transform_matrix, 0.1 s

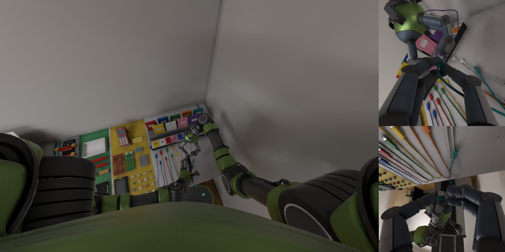R 342 17 116, -69 8 -72, -1 -99 -10, 18, tips 0 -18 129, 12 16 130, -12 17 131. L 317 22 121, 96 -3 -29, -26 -55 -79, 0, tips 0 4 143, 12 -9 147, -12 5 142. Base. Head 3 62. Camera 97 4 953, 47 2 -88, 5 -100 0
right matrix: 0.728 -0.008 -0.686 0.342 0.064 -0.995 0.079 0.017 -0.683 -0.101 -0.723 0.116; gripper: 0.018; thumb: 0.000 -0.018 0.129; index: 0.012 0.016 0.130; middle: -0.012 0.017 0.131
left matrix: 0.140 -0.261 0.955 0.317 -0.835 -0.550 -0.028 0.022 0.532 -0.794 -0.295 0.121; gripper: 0.000; thumb: 0.000 0.004 0.143; index: 0.012 -0.009 0.147; middle: -0.012 0.005 0.142
base: 0.000 0.000 0.000
head: 0.049 1.080

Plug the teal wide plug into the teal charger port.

right matrix: 0.728 -0.008 -0.686 0.350 0.064 -0.995 0.079 0.016 -0.683 -0.101 -0.723 0.119; middle: -0.012 0.018 0.131
left matrix: 0.140 -0.262 0.955 0.317 -0.834 -0.551 -0.029 0.022 0.533 -0.793 -0.296 0.121; thumb: 0.000 -0.028 0.119; index: 0.012 0.022 0.128; middle: -0.012 0.024 0.129
head: 0.048 1.079
